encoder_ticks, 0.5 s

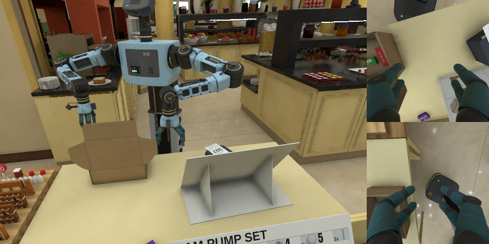R joints 64 65 -83 128 71 -84 -146, 361 -214 976, 0 0 -100, -87 -49 0, 47, tips 18 -32 131, 19 32 131, -19 31 131, -19 -31 131. L joints 57 73 -76 127 72 -81 -20, 361 260 973, 0 -1 -100, -27 96 -1, 98, tips 18 57 131, 19 -57 132, -19 -57 131, -19 57 132. Torso joints 810. Base. Camera 1149 645 1491, -83 -34 -44, -36 93 -3
2778,2783,1103,3501,2857,1095,391,47,18,-32,131,19,32,131,-19,31,131,-19,-31,131,2698,2879,1183,3498,2867,1121,1826,98,18,57,131,19,-57,132,-19,-57,131,-19,57,132,810,0,0,2048

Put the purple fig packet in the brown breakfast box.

2778,2782,1103,3501,2857,1095,391,47,18,-32,132,19,32,132,-19,31,131,-19,-31,131,2692,2976,1216,3477,2919,1144,1981,98,18,57,131,19,-58,131,-19,-57,131,-19,57,131,810,0,0,2048
